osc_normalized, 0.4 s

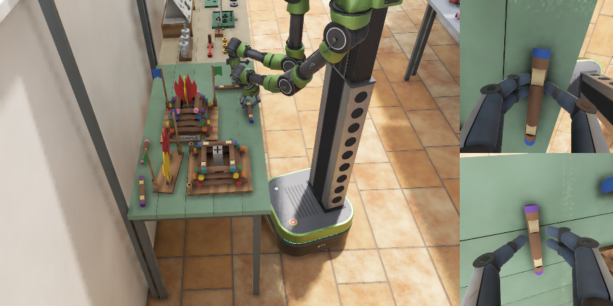R 294 -489 874, 5 19 -98, 29 94 19, 30, tips 0 -24 145, 12 23 146, -12 23 147. L 283 -274 847, 7 -12 -99, -98 18 -9, 18, tips 0 19 144, 12 -16 146, -12 -16 146. Base. Camera 822 1360 2203, -18 -69 -71, -96 29 -4

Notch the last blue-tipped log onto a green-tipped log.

[0.000, 0.000, 0.000, 0.000, 0.000, 0.000, 0.53, 0.000, 0.000, 0.000, 0.000, 0.000, 0.000, 0.000, 0.000, 0.000, 0.241, 0.266, 0.330, 0.000, 0.002, 0.187, 0.95, 0.000, 0.000, 0.000, 0.000, 0.000, 0.000, 0.000, 0.000, 0.000, 0.000, 0.000, 0.000]
